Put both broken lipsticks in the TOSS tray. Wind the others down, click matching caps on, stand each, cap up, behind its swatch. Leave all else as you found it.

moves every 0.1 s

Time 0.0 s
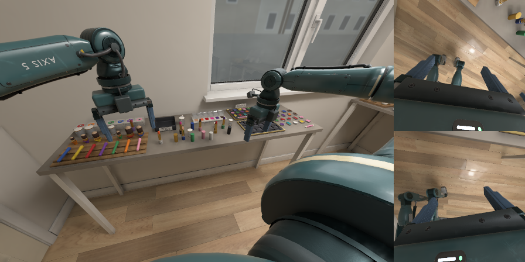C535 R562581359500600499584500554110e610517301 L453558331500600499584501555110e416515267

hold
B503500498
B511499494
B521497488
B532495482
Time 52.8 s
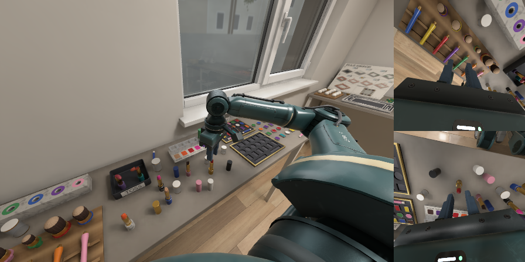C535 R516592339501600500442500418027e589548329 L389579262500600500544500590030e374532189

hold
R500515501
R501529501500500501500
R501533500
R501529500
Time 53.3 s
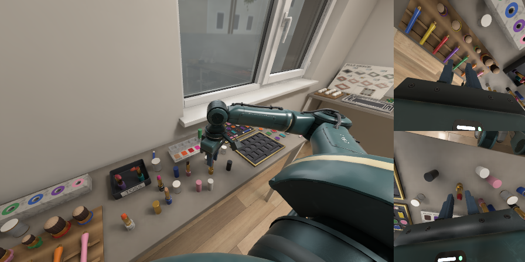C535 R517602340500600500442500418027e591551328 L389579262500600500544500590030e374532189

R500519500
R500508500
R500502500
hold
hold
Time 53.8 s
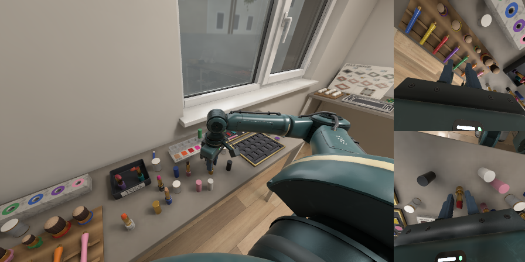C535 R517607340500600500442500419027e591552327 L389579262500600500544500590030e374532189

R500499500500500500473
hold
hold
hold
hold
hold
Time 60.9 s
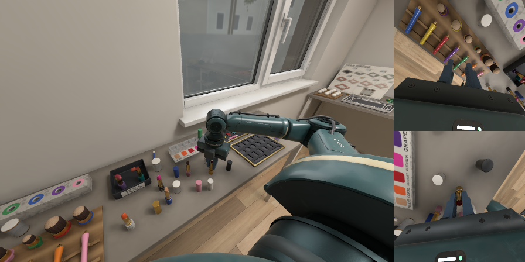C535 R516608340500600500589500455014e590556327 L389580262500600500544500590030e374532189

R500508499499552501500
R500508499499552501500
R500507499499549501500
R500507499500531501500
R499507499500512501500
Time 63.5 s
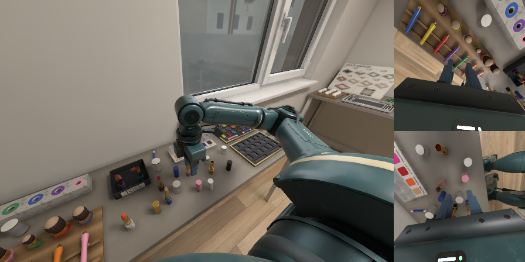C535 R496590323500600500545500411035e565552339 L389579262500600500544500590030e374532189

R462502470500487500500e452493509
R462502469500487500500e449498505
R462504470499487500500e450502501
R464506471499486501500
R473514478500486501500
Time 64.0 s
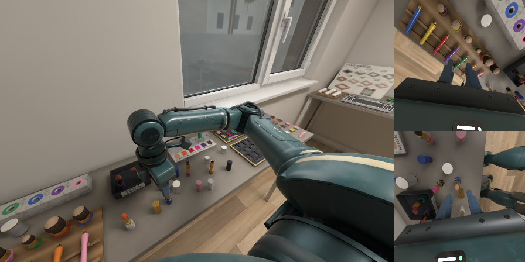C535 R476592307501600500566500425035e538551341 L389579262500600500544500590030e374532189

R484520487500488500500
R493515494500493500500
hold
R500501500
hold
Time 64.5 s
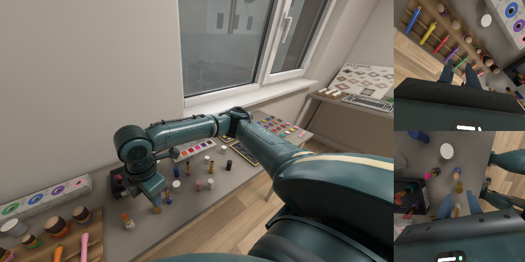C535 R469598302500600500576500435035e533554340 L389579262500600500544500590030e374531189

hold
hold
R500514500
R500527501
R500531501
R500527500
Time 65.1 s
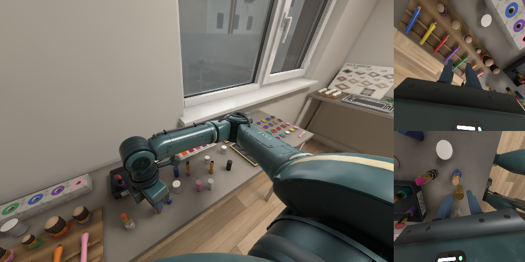C535 R469607302500600500576500435035e534559339 L389579262500600500544500590030e374532189

R500518500
R500508500
R500502500
hold
R500500500500500500465
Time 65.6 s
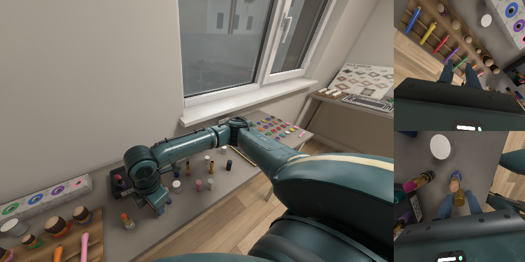C535 R469612302500600500576500435035e535561339 L389579262500600500544500590030e374532189

hold
hold
hold
hold
hold
R500482500
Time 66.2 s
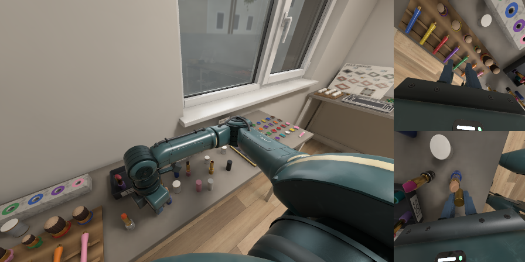C535 R469612302500600500576500435020e535561339 L389579262500600500544500590030e374531189

R500464500500499500500
R500453500500496500500e494474504
R503451502500492500500e498463505
R514458511500481500500e515463506
R527471521500470499500e535475506
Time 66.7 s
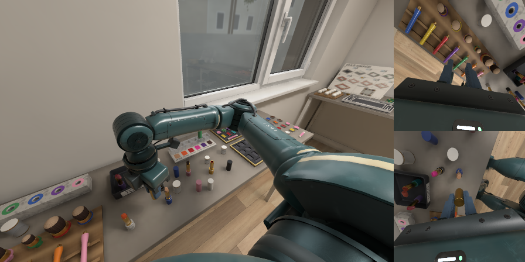C535 R472589304500600501585501447020e536546341 L389579262500600500544500590030e374531189

R537485529500464499500e547493503
R540496533500464499500e555501500
R541502534500464499500e555504495
R541501533500463499500e554501491
R542501533501463499500e554500487
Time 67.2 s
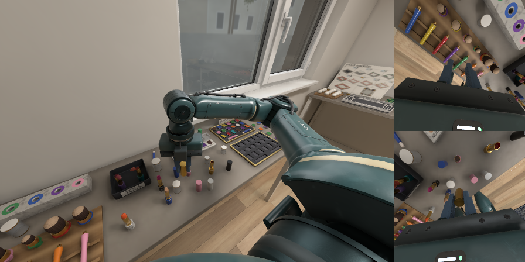C535 R493586321500600500599501511020e564545340 L389579262500600500544500590030e374531189

R542501533501463499500e550500483
R542501534500463499500 Le500500500
R539503533500463499500e539498481
R531512526501463499500e530499483
R521517517501466499500
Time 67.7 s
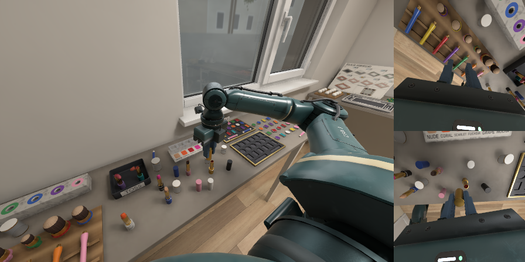C535 R514588338500600500570501571020e588544330 L389579262500600500544500590030e374531189

R511514508500478499500
hold
hold
hold
hold
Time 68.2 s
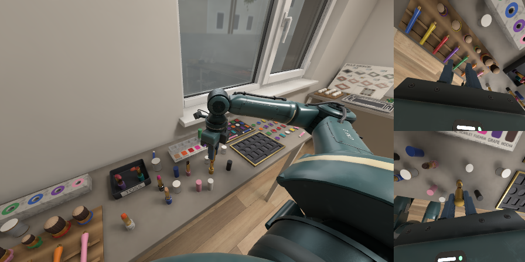C535 R517592340500600500555500583020e590545328 L389579262500600500544500590030e374531189

R499502500
R499504501
R500505501
R500505500
R500505499
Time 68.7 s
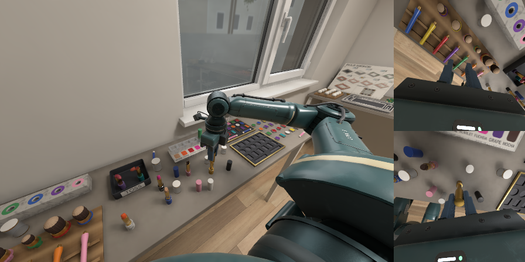C535 R516594340500600500555500583020e590546328 L389579262500600500544500590030e374531189

R500505500
R500505500
R500504500
R500502500
R500501500
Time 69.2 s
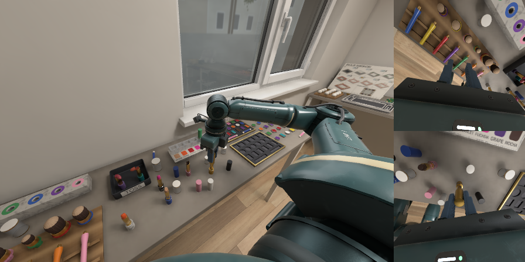C535 R516596340500600500555500583020e590547328 L389579262500600500544500590030e374531189

hold
hold
R500507500
R500515500
R500518500
R500517501
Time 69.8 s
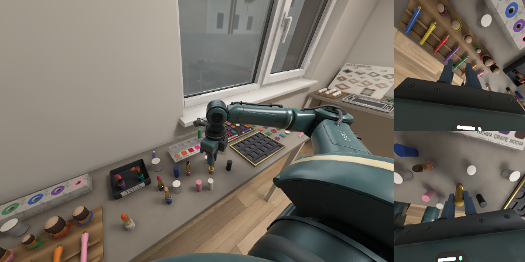C535 R516600340500600500555500583020e590548328 L389579262500600500544500590030e374531189

R500514500
R499511500
R499510500
R500513500
hold
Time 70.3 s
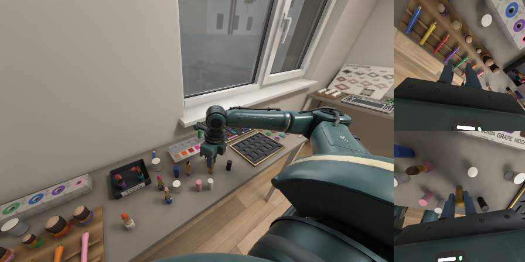C534 R516605341500600501555500583021e590549329 L389579262500600500544500590030e374532189

hold
R501508499500500500500
R501507499
hold
R501504500
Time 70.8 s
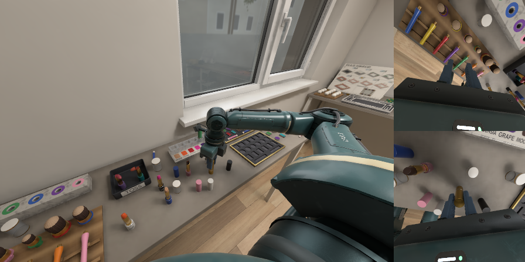C535 R516606340499600501555500583020e591549328 L389579262500600500544500590030e374532189

R501489499
R501471499499498499500
R500457501500488500500
R498456503500477500500
R491466513500468499500e486490510
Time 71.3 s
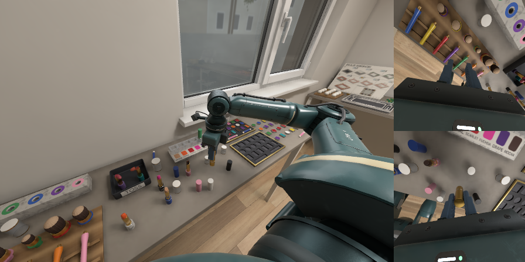C535 R516590341499600500540500592020e590546329 L389579262500600500544500590030e374531189

R484478523500463499500e477492514
R479489529500461499500
R477496532501460500500
R477500533501460500500
R477501533501460500500
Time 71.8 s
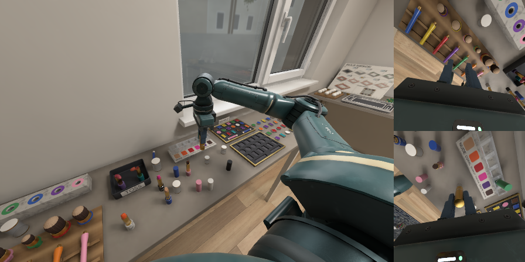C535 R505584356500600500469500595020e576544336 L389579262500600500544500590030e374531189

R477501533500460500500
R477501534501461500500
R475503536501469500500
R474507536501478500500e465496507
R480518528501488500500
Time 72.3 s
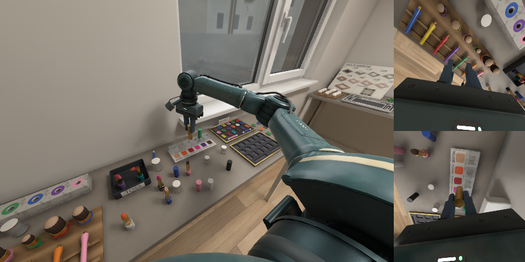C535 R494585372500600499422501563020e558544341 L389579262500600500544500590030e374531189

R489526518
R496521508
hold
R499500500500500501500
hold
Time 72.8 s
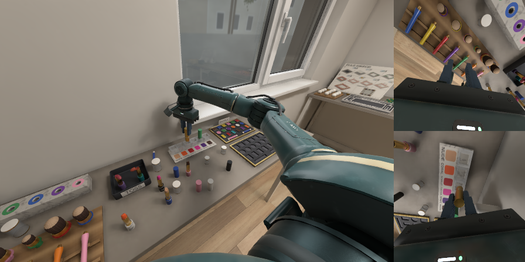C535 R489594379500600500418500557020e554547342 L389580262500600500544500590030e374532189

hold
R500509501
R500518501
R500521500
R501519501
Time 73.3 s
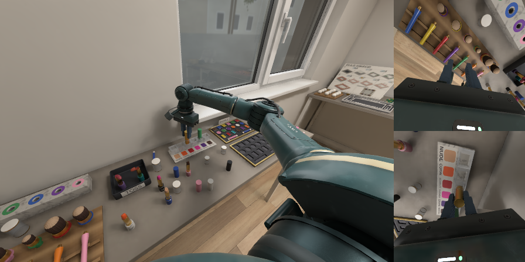C535 R489600379500600500418500557020e554549341 L389580262500600500544500590030e374532189

R501512501
R500507501
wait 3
R500500500500500500500
hold
hold
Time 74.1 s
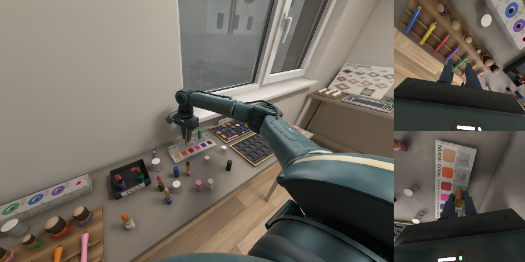C535 R489603379500600499418500557020e554551341 L389580262500600500544500590030e374532189

hold
R500500501500500500510
hold
R500500501501500500500
hold
hold
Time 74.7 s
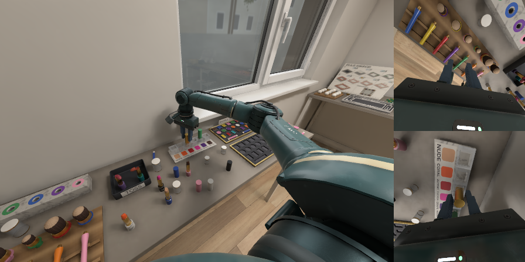C535 R489603379500600500418500557030e554551341 L389580262500600500544500590030e374532189

hold
R500484499
R500469497500500500497
R495465486
R490473473500499499500
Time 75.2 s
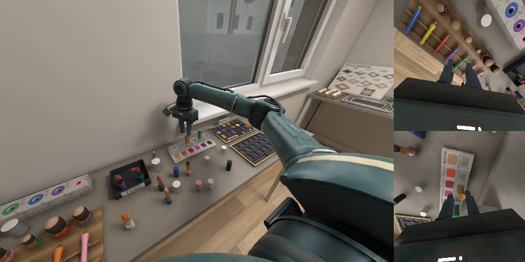C535 R488593377499600500418499557027e554547341 L389580262500600500544500590030e374532189

R487485464500495499500
R486496461500488500500
R487501464499478500500
R488502468499469500500e498500500
R489502469500465500500e497498500
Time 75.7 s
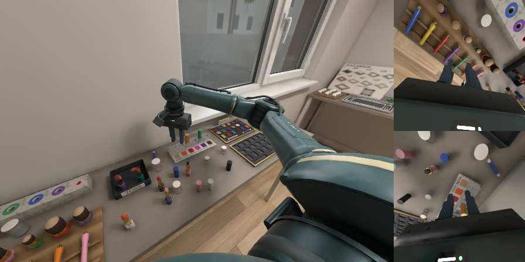C535 R481590356500600500403500522027e554547341 L389580262500600500544500590030e374532189

R489501470500464500500
R489502470500464499500
R489502470500464499500
R489501470500464500500
R489501470500464500500
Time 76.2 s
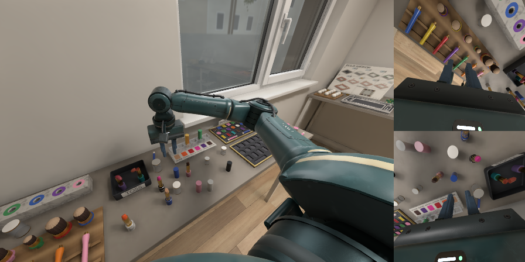C535 R475591340500600500410500456027e549548342 L389581262500600500544500590030e374532189

R489501470500464500500
R489502470500465499500
R489502471500465499500
R490503473500464500500e487499500
R492505478500464500500e490499500
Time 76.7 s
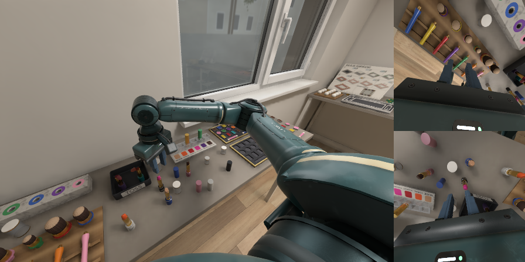C535 R469591324500600501458501409027e542548342 L389580262500600500544500590030e374531189

R494506485500467500500
R496504492499479500500
hold
hold
hold
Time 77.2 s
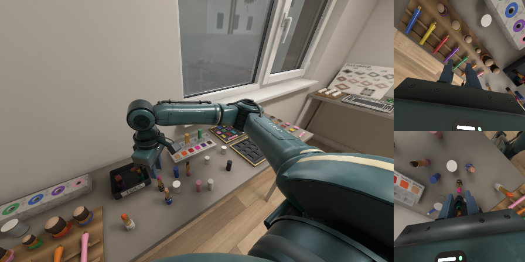C535 R468593321500600500482500402027e539549341 L389580262500600500544500590030e374532189

R501515500
R501529500
R501534500
R500529500
R500519500
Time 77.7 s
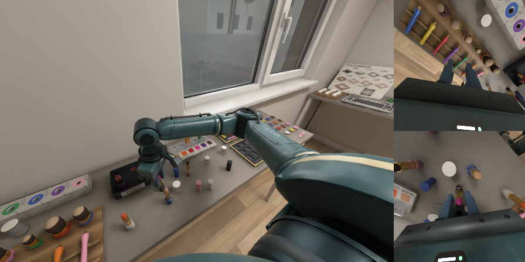C535 R468605321500600500481500402027e541555341 L389580262500600500544500590030e374532189

R500508500
R500502500
hold
R500500500500500500473
hold
hold
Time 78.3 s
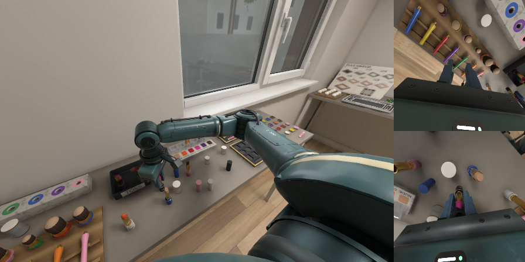C535 R468608321500600500481500402016e541556341 L389580262500600500544500590030e374532189

hold
hold
hold
R500504500500505500500
R500507500500514500500
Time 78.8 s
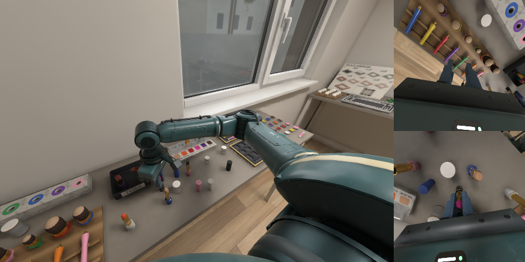C535 R468608321500600500476500403014e541556341 L389580262500600500544500590030e374532189

R500507500500529500500
R500508500500543500500
R500508500500550500500
R500508500500552500500e500506499
R500508500500552500500
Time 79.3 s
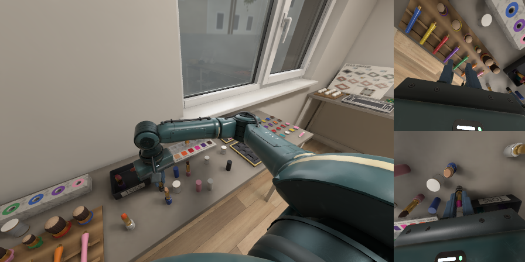C535 R468607321500600500413500451014e540558340 L389580262500600500544500590030e374532189

R500508500500552500500
R501508500499552500500
R501508500499552501500
R501508500500552500500
R501508500499552500500
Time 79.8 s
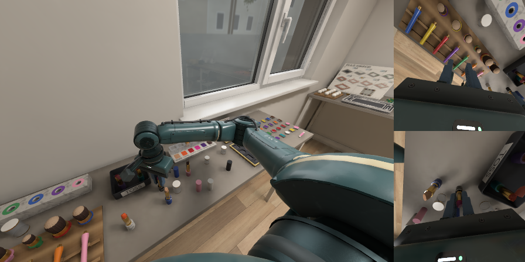C535 R468607321500600500410500543014e540562339 L389579262500600500544500590030e374532189

R501508500499553500500
R501508500499552501500
R501508500499552500500e501508497
R501508500499552500500
R501508500499552500500
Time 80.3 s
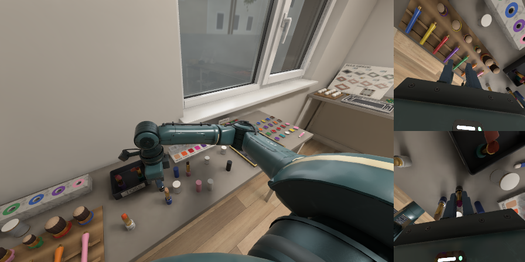C535 R468608321500600500474500597014e540566338 L389580262500600500544500590030e374532189

R501508500500552500500e502502500
R501508500500552500500e502498501
R501508500499552501500e502504499
R501508500499552501500e502509497
R501507500500549500500e502501500
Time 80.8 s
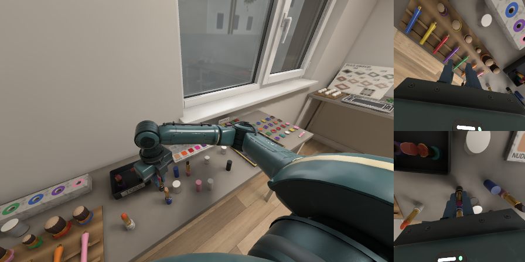C535 R468608321499600500571500570014e540566338 L389580262500600500544500590030e374532189

R501504500500534500500e502494502
R501500500499515500510
R501500500500498500500
R500499500501485500500
R500499500500469500500
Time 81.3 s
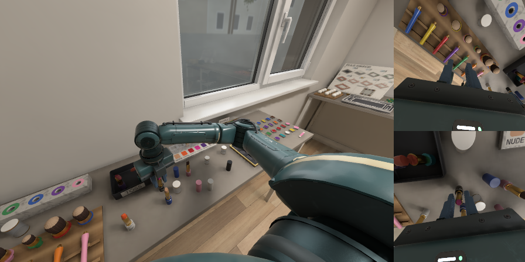C535 R468607321500600500575500567024e541564339 L389580262500600500544500590030e374532189

R500500500500456499500
R500501500500451499500
R500500499500450500500
R500500500500449500500
R500500500501449500500
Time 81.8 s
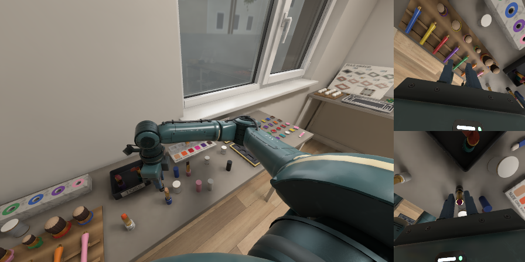C535 R468607321500600499501501600024e541561339 L389580262500600500544500590030e374532189

R500500500501450500500
R500500500500450499500e499492502
R500500500500450499500
R500500500500449500500
R500500500501449500500
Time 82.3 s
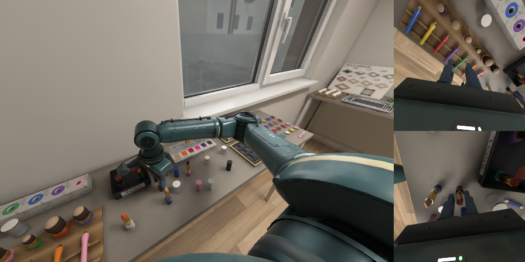C535 R468607321500600500420501560024e541558340 L389580262500600500544500590030e374532189

R500500500501453500500
R500500500500471500500
R500501500500490500500
R500500500500498500500
R500500500500500500477
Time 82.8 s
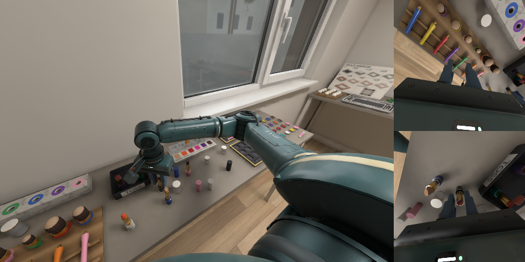C535 R468607321500600500402500519024e541557340 L389580262500600500544500590030e374532189

hold
hold
hold
R500501500500501500500
R500504500500505500500
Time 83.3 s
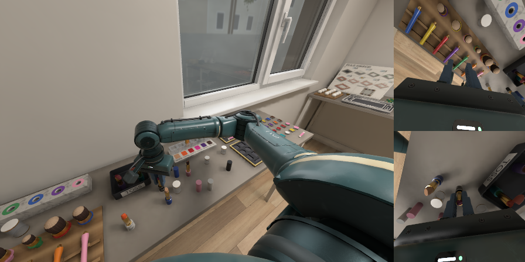C535 R468607321500600500402500520014e541557340 L389580262500600500544500590030e374532189

R500507500500513500500
R500508500500529500500e500504499
R500508500499543500500e501505499
R500508500499550500500
R500508500500552501500
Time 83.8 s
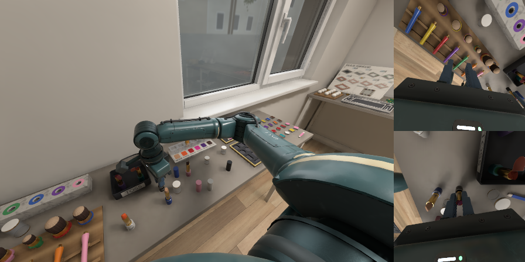C535 R468608321501600500436500577014e540558340 L389580262500600500544500590030e374532189

R500508500500552501500
R501508500499552501500
R500508500499552501500
R500508500500552501500e501508498
R500508500500552500500e501508498
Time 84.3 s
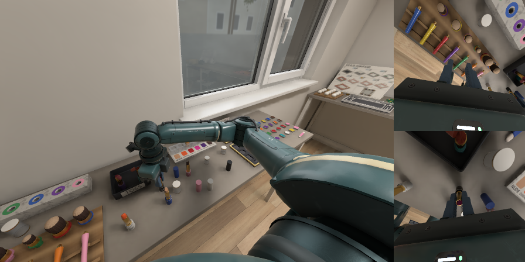C535 R468607321500600500526500597014e540562339 L389580262500600500544500590030e374532189

R501508500499552500500e500510497
R501508500499552500500e501510497
R501508499500552500500
R501508499500552500500
R501508499499552501500
